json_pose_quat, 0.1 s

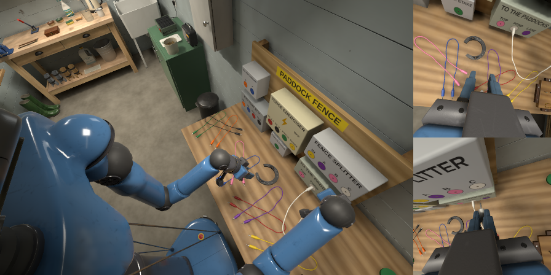R 665 -99 267, 48 15 -86, -1 -99 -17, 11. L 475 150 224, 48 -12 -87, 1 -99 14, 30. Base. Camera 277 -117 1024, 12 55 -83, 89 -42 -15
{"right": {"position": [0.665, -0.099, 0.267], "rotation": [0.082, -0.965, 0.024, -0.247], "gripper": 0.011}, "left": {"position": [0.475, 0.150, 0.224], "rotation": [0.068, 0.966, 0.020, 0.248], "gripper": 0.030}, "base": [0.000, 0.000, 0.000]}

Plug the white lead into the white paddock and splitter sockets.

{"right": {"position": [0.687, -0.101, 0.267], "rotation": [0.082, -0.965, 0.025, -0.248], "gripper": 0.000}}
